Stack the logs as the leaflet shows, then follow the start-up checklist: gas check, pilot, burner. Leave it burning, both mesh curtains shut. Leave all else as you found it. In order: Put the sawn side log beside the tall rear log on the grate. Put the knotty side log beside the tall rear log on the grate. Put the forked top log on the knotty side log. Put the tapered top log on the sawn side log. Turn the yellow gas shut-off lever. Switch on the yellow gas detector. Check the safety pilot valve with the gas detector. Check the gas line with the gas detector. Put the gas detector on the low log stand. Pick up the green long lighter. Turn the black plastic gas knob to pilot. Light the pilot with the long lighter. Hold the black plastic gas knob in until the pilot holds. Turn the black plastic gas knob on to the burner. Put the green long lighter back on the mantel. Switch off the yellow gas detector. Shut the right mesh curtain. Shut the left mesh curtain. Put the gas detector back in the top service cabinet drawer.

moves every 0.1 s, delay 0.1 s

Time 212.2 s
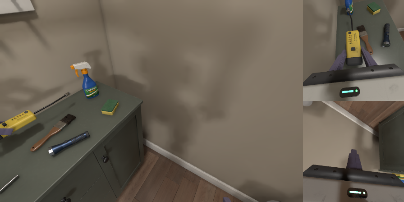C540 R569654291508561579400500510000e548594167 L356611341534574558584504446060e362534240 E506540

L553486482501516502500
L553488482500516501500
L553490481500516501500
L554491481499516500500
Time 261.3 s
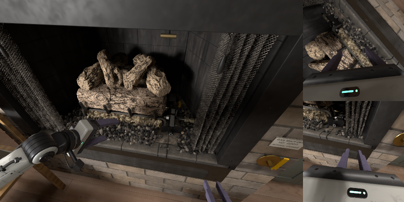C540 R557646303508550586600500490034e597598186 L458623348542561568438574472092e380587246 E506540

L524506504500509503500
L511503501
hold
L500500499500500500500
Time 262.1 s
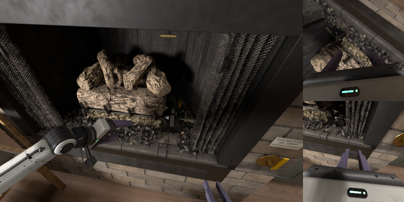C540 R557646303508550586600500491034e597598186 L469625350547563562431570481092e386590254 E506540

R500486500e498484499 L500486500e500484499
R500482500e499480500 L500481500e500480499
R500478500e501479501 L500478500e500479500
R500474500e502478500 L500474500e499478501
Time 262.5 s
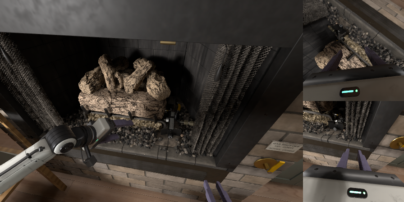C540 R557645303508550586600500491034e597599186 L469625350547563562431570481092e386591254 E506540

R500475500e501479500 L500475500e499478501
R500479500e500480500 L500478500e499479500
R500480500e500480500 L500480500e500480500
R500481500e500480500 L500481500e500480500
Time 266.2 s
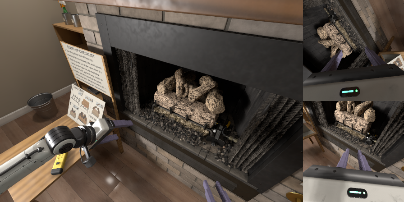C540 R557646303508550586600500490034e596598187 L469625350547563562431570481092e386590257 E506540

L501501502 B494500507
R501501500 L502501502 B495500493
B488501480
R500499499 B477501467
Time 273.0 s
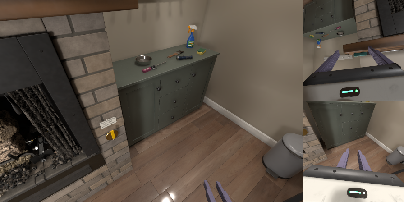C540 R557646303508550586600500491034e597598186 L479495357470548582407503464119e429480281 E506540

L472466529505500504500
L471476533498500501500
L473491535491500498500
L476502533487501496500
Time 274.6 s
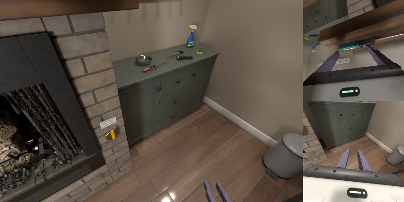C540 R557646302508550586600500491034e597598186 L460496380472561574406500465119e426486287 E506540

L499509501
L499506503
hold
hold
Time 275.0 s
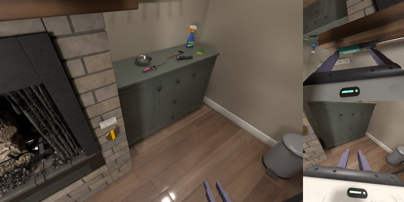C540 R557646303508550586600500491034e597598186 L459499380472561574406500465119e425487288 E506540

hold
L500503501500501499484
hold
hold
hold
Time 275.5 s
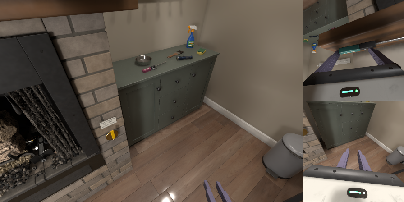C540 R557646303508550586600500491034e597598186 L459499380472561574406499465119e424488288 E506540

hold
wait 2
L499502502500500499497
hold
hold
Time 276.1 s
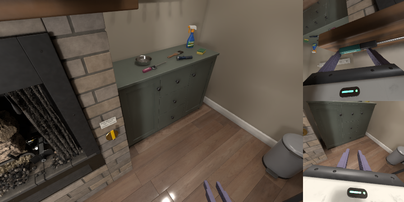C540 R557646303508550586600500491034e597598186 L459499380472561574406499465105e424488288 E506540

L500498500
L500489500
L503476495501500500500
L508466487503500501500
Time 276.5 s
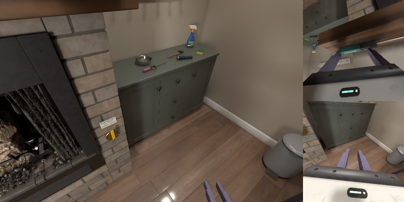C540 R557646302508550586600500491034e597598186 L459497380473562574406500465104e425487287 E506540

L514468478508500503500
L520480471513500505500e494486484
L524495467515499505500e492488485
L528508466513499503500e498492490
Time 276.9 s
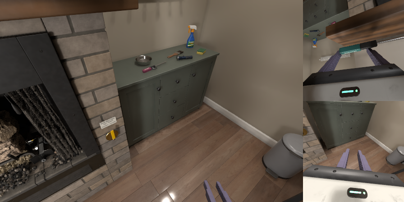C540 R557646302508550586600500491034e597598186 L465485372470552580406500465104e427482282 E506540

L530522471506499500500
L529535479499499496500
L529545486495499494500
L528547488493499493500
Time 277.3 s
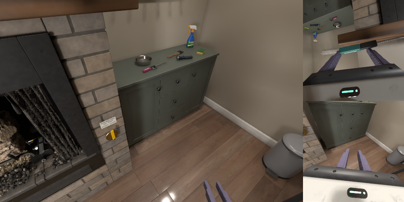C540 R557646303508550586600500491034e597598186 L478493359469542585407504464104e428480281 E506540

L527547487492499492500e513509511
L526547487492500492500e512509511
L526548488493500492500e512512513
L526548488493499492500e513514514
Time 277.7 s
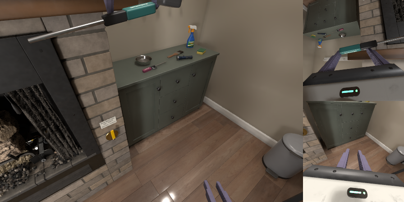C540 R557646303508550586600500491034e597598186 L490514354473554580408511462104e434484286 E506540

L526548488493499492500e513515514
L525548489494500491500e511516514
L524549489494500491500e509518514
L523549489493500491500e509520514
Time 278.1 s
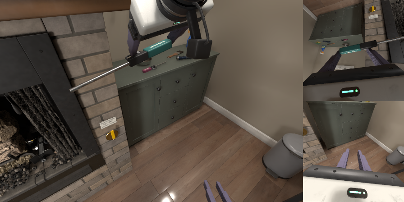C540 R557646302508550586600500491034e597598186 L501536348480564574410519460104e439491292 E506540

L523549490493500491500e508521513
L522549490494500490500e506522513
L521549491494500489500e504523513
L520550491494501489500
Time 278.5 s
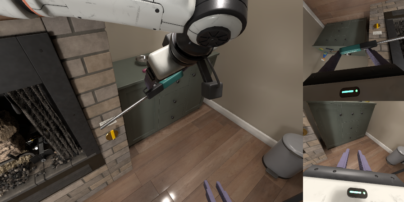C540 R557646302508550586600500491034e597598186 L511557344490573568414527457104e443500298 E506540

L519551491494501489500
L517551492494501489500
L514551494495501488500
L510552495495502488500
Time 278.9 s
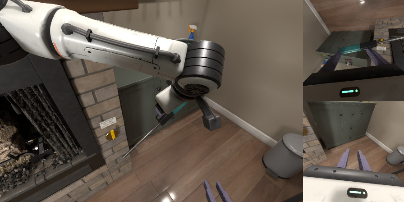C540 R557646302508550586600500491034e597598186 L520580340503579561419538455104e444512304 E506540

L505552497496502487500e484531508
L500552499497502487500e478532506
L493549500498503487500
L484546503499504487500
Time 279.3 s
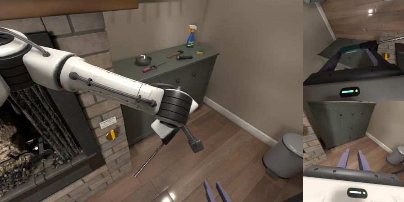C540 R557645303508550586600500491034e597598186 L522606339522580556427552455104e433531308 E506540

L473540506500505488500
L465533508502505491500
L459524509504505493500
L454516510505505495500
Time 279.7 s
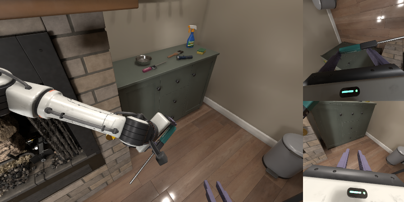C540 R557645302508550586600500491034e597598186 L509622342539574555434564461104e411544303 E506540

L451510510506505497500
L450505511506504499500
L450501511507504501500e459495471
L450498511507504502500e464493470
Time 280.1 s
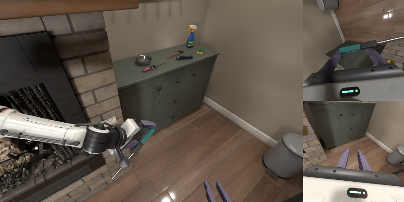C540 R557645302508550586600500491034e597598186 L491626346545568558434569470104e394546294 E506540

L457497509506503502500e469493472
L467497507505502501500e478495478
L479498504503501501500e487497486
L491500502
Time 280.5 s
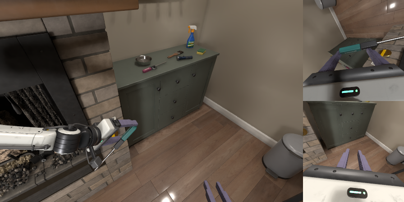C540 R557646302508550586600500491034e597598186 L472625349547563561432570480104e381544282 E506540

hold
L501500500500500500500
hold
hold
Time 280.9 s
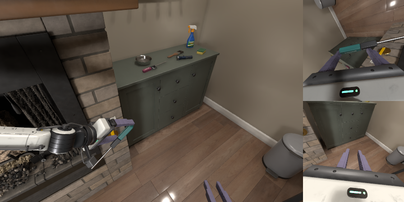C540 R557646303508550586600500491034e597598186 L470625350547563562431570481104e380543281 E506540

hold
B497500503
B491500512
B482500525
L498499499 B472499539
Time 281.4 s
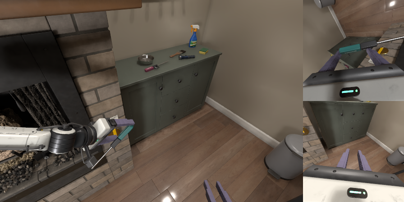C540 R557646302508550586600500491034e597598186 L470625349547563562431570481104e380543282 E506540

R499499500 B463498550
B456498559
B451497566
L499499499 B448496571
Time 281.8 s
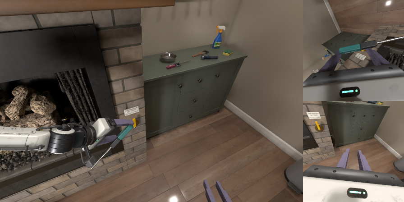C540 R557646303508550586600500491034e597598186 L469625350547563562431570481104e380543280 E506540

B446496574
B446496574
R499500500 B448497571
B453497566
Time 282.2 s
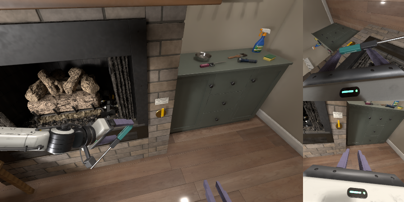C540 R557645303508550586600500491034e596598187 L469625350547563562431570481104e382543286 E506540

L501500501 B458497558
R501501500 B465498549
B473499538
R501500500 L501501501 B482500525
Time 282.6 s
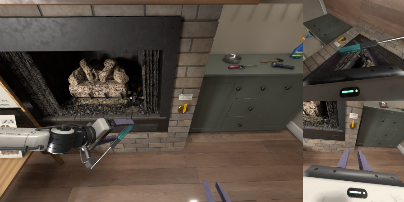C540 R557646303508550586600500491034e596598187 L469625350547563562431570481104e381543284 E506540

B491500512
L502501501 B501500507
R501501500 B512500514
B522501528
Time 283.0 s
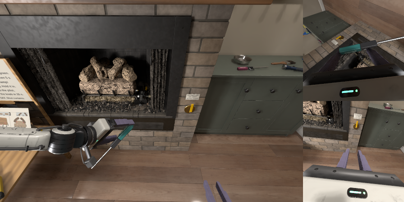C540 R557645303508550586600500491034e597598186 L470625350547563562431570481104e380544281 E506540

R500501502 L498501501 B532501541
R499500502 B540502552
B546503561
B551503568
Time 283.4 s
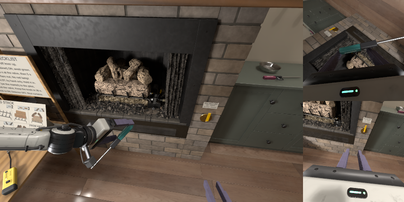C540 R557646303508550586600500491034e596598181 L469625350547563562431570481104e381543281 E506540

R499500500 L499500500 B554503572
B556504574
B555504573
R499500500 B553504570
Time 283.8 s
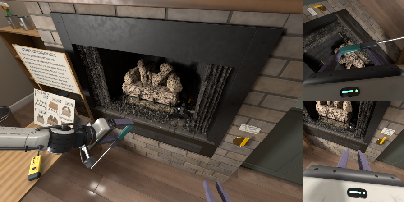C540 R557646303508550586600500491034e595598180 L469625350547563562431570481104e381543280 E506540

B548503564
B542502556
B535502546
B526501534
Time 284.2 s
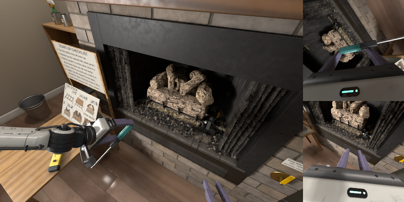C540 R557646303508550586600500491034e596598182 L469625350547563562431570481104e380543280 E506540

R501499499 B516500521
L501499499 B507500508
R501500498 L502499499 B507500493
R500500499 B516500477
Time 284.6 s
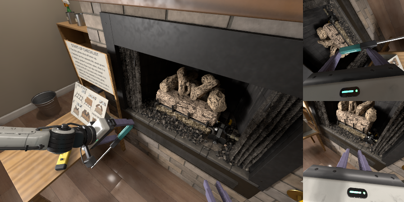C540 R557645303508550586600500491034e597598186 L469625350547563562431570481104e379543280 E506540

R501501501 L501501502 B529499462
B541498449
R501501501 L502501501 B549497439
R501500500 B553497433
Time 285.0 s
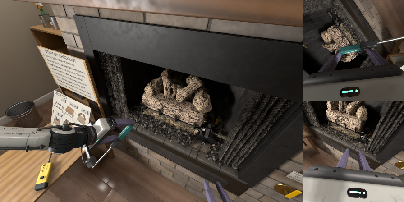C540 R557646303508550586600500491034e598598186 L470625350547563562431570481104e378544275 E506540

B554497431
B552497433
B547497438
B540498448
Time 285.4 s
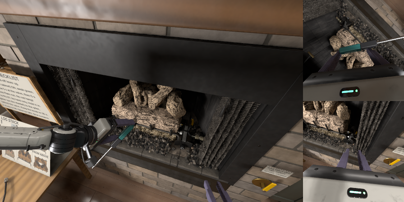C540 R557645302508550586600500491034e598598185 L470625350547563562431570481104e378543275 E506540

B530498461
L499499499 B518499476
hold
R499499499 L498498499
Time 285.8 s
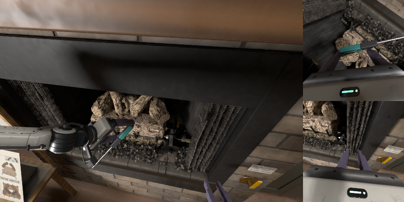C541 R557646302508550586600500491034e597598185 L470625350547563562431570481104e380543280 E506540

hold
L499500500
R500501501
hold
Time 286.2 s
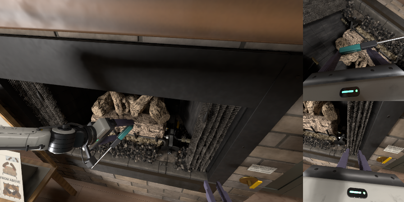C540 R557646302508550586600500491034e597598186 L469625350547563562431570481104e380543280 E506540

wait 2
R500502500 L500501500
R500506500e500506500 L500505500e500506500
R500511500e500512500 L500511500e500512500
R500515500e501517500 L500517500e500517500
